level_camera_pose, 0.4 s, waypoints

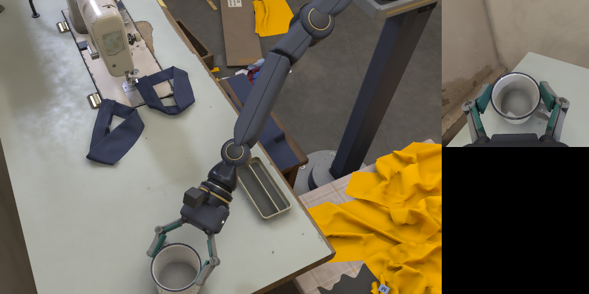R -70 733 300, -47 41 -78, -86 0 51, 87. Camera 812, 1 79 61, 100 -1 0
R483683325453541422414500551087

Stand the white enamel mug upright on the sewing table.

R483683325453541422414500551077
